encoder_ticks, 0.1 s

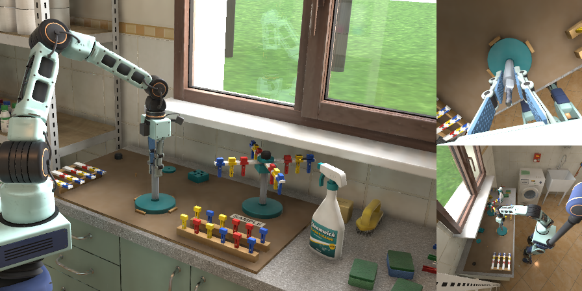R joints -56 37 -55 104 36 59 168, 492 127 1043, 0 1 -100, -3 -100 -1, 23. Torso joints 431. Base. Camera -347 -1251 1695, 59 74 -33, 79 -61 4
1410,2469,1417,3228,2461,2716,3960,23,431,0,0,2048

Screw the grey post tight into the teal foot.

1403,2481,1406,3224,2471,2725,3981,0,431,0,0,2048
